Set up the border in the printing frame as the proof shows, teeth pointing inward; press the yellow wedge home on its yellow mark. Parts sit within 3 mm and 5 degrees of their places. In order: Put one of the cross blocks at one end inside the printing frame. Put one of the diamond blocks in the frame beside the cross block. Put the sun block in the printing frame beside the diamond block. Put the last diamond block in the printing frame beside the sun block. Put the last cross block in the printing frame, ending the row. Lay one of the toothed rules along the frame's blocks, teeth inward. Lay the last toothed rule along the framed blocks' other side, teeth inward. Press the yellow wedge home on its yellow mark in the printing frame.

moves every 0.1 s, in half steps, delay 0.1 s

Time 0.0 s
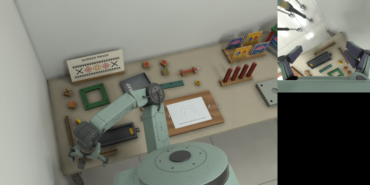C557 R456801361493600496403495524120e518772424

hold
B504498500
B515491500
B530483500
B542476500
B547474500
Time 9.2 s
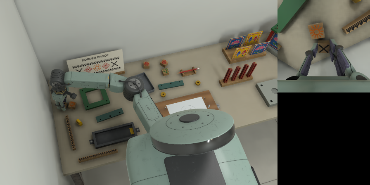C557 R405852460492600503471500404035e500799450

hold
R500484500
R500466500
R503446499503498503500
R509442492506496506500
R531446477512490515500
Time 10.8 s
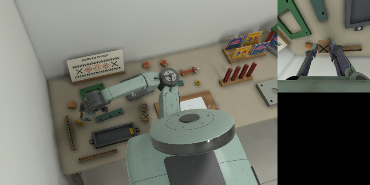C557 R442836432470593519503521402035e541792459

R584504438482478473500e523510499
R579510442479480474500
R570518448480482477500
R551526460484486484500
R528528478491492490500
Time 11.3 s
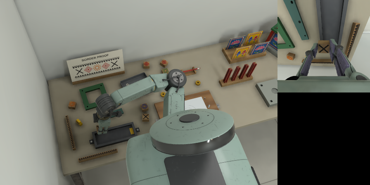C557 R463838417487599502525505403035e549794458

R511520491496496494500
R503508497
hold
hold
R488506498
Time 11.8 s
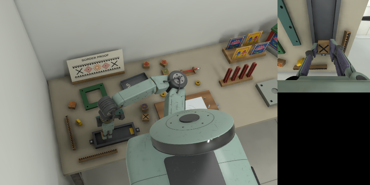C557 R467842414492600498529500404035e550796458

R477514494
R471522492
R475526494
R480526496
R485524495
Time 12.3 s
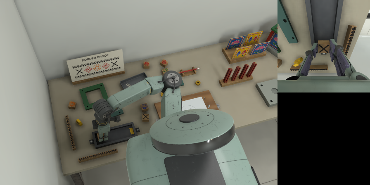C557 R461847413492600498529500404035e544798459

R489516496
R492510497
R494504498
R494500498
R494500498
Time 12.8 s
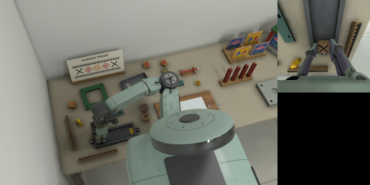C557 R459850412492600498529500404035e542799459

hold
hold
R498500499499502502513
hold
R502500501
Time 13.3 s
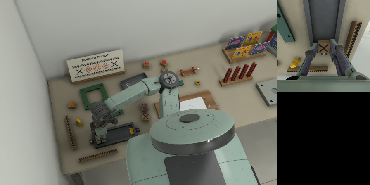C557 R459850412492600498528500404039e541799459

hold
hold
hold
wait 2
R500484500
R499464502
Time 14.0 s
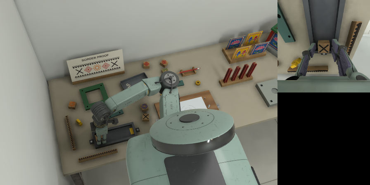C557 R459850412492600498528500404048e542799459

R504446512501508503500
R512442527503516505504
R528452556507524511500
R542466584513532513500
R549484599516538516500
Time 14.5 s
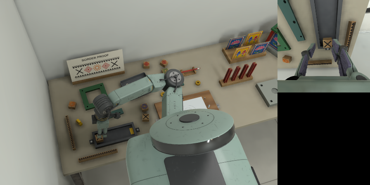C557 R462838418487599501518504402052e548793458

R551492606518540516500
R550498603520542515500
R550500601520542515500e580512468
R550500603517544512500e575516470
R552500604511544510500
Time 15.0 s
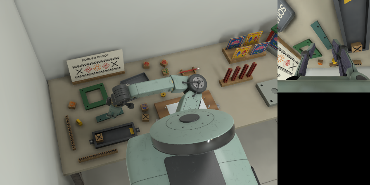C557 R475835444478595523481519404052e574795451

R552500604505546510500
R552500604501546509500
R554500604499546508500
R552500602499546508500e524514485
R550500601501546511500
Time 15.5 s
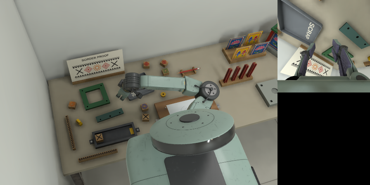C557 R487836469481592535446520418052e588798444

R550500601499546510500
R552498602493544508500
R551500599487542506500
R550500601482542504500
R550502601478542503500e465494524
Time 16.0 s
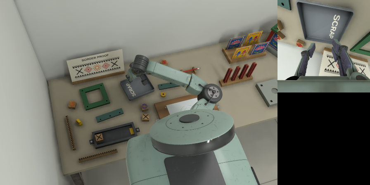C557 R501835495489592537417512445052e590800443

R553502600477540501500e458494526
R550506597477538501500
R544518589478534501500
R536528575481528500500
R523538550485520499500
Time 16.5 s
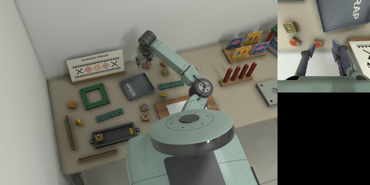C557 R516837523497598517402501480052e579798449

R510536527492514499500
R502522507
R499508502
hold
hold
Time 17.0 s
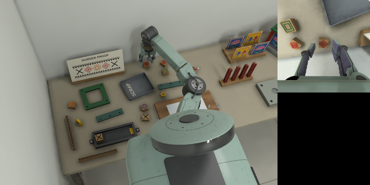C557 R519844530499599510400500491052e573800452

hold
hold
hold
R498500499
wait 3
R500508500500504500500
R500520500500506500500
R502530501500508500500
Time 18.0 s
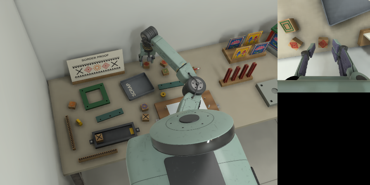C557 R519844530499599510400500492052e573800452

R502532501500508500500
R502526501500508500500
R502518501500504500460
R502510501500502500460
R500506500500500500460
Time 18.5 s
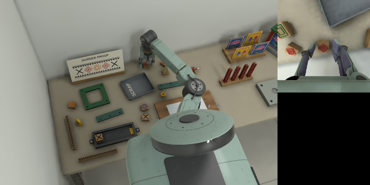C557 R519851530500599510400500498052e573803452

R500502500500500500460
R500500500500500500460
hold
hold
hold
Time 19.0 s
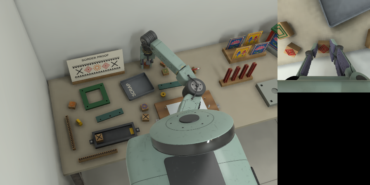C557 R519852530500599510400500498035e573803452

hold
R500484500
R500466500
R499450497502496501500
R495444490506490500500
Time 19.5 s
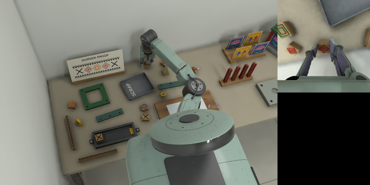C557 R519849530500599510400500498035e573802452

R482444465511480499500
R471450435517472499500e550494477
R462468413523466499500
R458486404526462498500
R456498399525458496500
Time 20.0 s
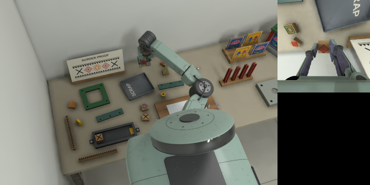C557 R514836519497597523402502480035e582798448

R452500397523454495500
R453500400518454496500
R454502398515454494500e520510485
R455502396508452490500
R453502396502452488500
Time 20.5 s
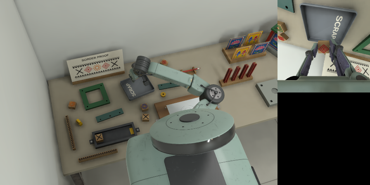C557 R502835492489591540418514445035e593800441

R453500396500450487500
R453502396500450487500
R453502394500450487500e475490517
R454500398499452489500e468494521
R454500398493452489500e462494525
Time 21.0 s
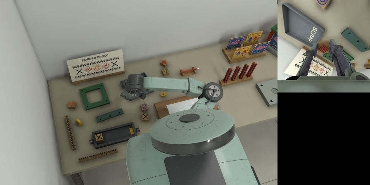C557 R490836465482592536451523416035e590796443

R455502396485452487500e449494532
R455500396482452485500e440492535
R455502396479452487500
R455502394477454486500
R456502399477458486500
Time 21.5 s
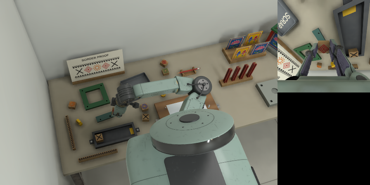C557 R480836441481596520489518402035e576794451

R458510406481462487500
R463520416484468490500
R477528444491478495500
R489528471495486496500
R496518488496492499500
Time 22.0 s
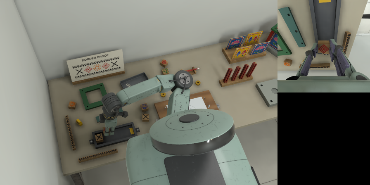C557 R469839416489599498525501403035e556794457

hold
R500500500500500500500
hold
R500502500
R499510502
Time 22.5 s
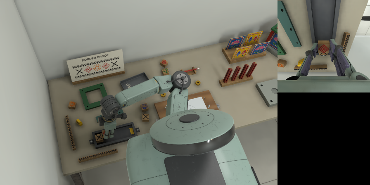C557 R469842414490599497528500404035e554796458

R499520502
R499528502
R500528500
R500524500
R500518500502500501500
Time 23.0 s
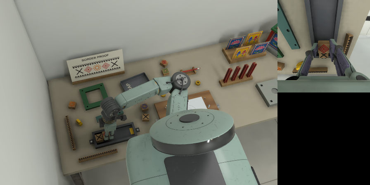C557 R469847415490599497528499404035e554798458

R498512499
R494506498
R492502497
R494502498
hold
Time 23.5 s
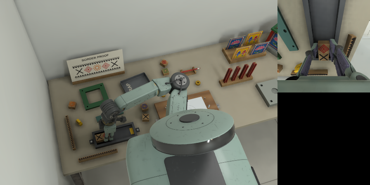C557 R468850415490599497528500404035e554799458

hold
R494500498
hold
R494500498499500502513
R496500499
R502500501
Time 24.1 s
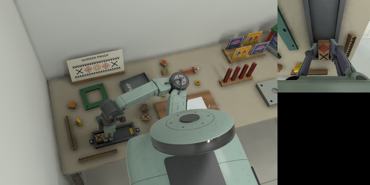C557 R468850414490599497528500404037e553799458

R504500501
hold
hold
R500484500
R499466502500502500500
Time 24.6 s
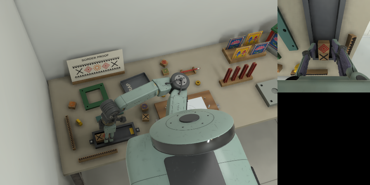C557 R468850414490599497528500404048e554800458

R490456509502512501500
R479454518505526504504
R461464535507544511500
R445478551509556516500
R438490559510562520500
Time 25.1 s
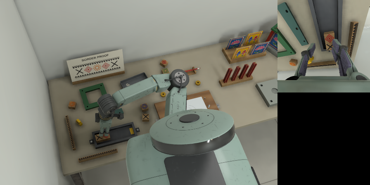C557 R462840420485599504505505400052e552793458

R439496557509562522500e478496503
R441500556503564522500e476502502
R442500554496566520500e472506503
R442502554490566518500e470506502
R442500552486564516500e463512502
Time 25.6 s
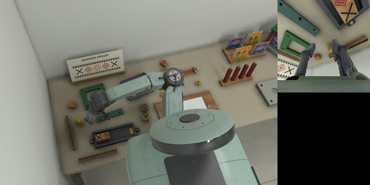C557 R446839435475595518449503414052e545791458

R442500552484564516500e461512502
R442500554485566514500
R444502553481564506500
R445500551475564498500
R445502551473562491500
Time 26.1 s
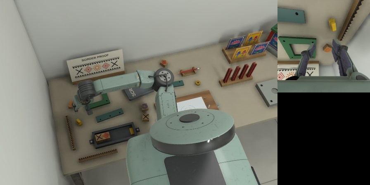C557 R432839448477596517410486458052e534793459

R446504549473558485500
R448512548477552482500
R454518542479546480500
R469524530486536485500
R482526515492524491500
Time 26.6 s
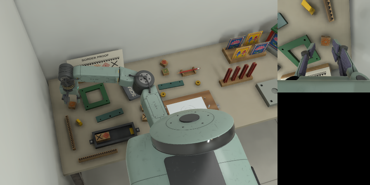C557 R419841460496600503400495503052e512792454

R494518506497512495500
hold
R500500500
hold
hold
hold
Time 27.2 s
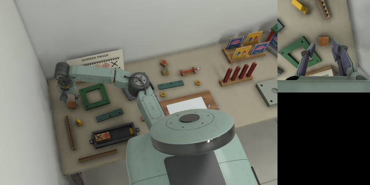C557 R417844462501600500401501515052e506794453

R500508500
R500520500
R499530502499498502500
R501532503
R502528501502498501500
R500518500502498501460
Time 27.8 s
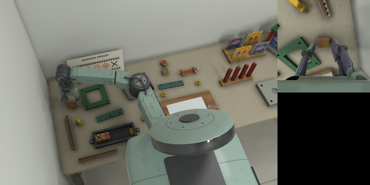C557 R417849462500600500401500514052e507796453

R500510500500500500460
R500504500500500500460
R500502500500500500460
R500500500500500500460
hold
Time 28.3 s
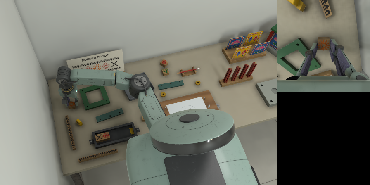C557 R417852462500600500401500513036e507798453

hold
hold
hold
R500484500
R500468500
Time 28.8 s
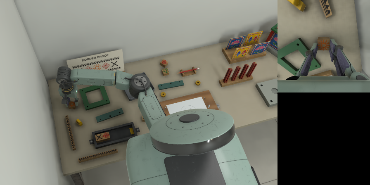C557 R417852462500600500401500513035e507798453

R501450498501502503500
R506446496504508506500
R520448485508514513500e548486514
R536458474513520519500
R547472467513524523500
